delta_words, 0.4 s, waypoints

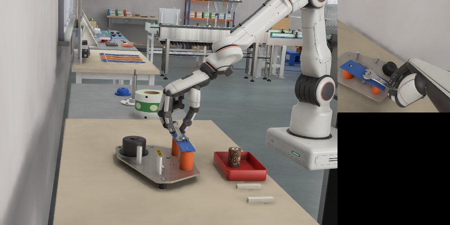R 51 395 1461, -5 100 -5, -99 -6 -11, 11, tips 21 51 175, 35 84 179, 9 84 178, -14 61 79, -31 60 72. Base. Camera 1347, 1 23 97, 100 -6 0

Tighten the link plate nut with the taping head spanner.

R right 21 down 1 away 3 tipaway 1 cw 9 tipright 1 close 11t502525491i496484494m499484493r500500500l501499501 B500500500
